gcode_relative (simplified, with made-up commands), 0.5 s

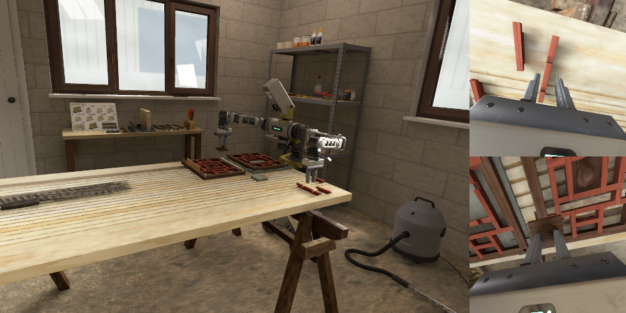R 540 -40 876, 0 0 -100, 100 0 0, 24. L 345 603 815, 0 0 -100, 100 -1 0, 30. Base. Camera 1471 1655 1312, -50 -83 -25, -86 51 6

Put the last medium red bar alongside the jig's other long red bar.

T1 G91 G1 X0.0 Y0.0 Z0.0 A0.0 B0.0 C0.0 S0.2
T2 G91 G1 X-2.4 Y-8.3 Z-44.9 A-0.1 B0.1 C1.0 S30.2
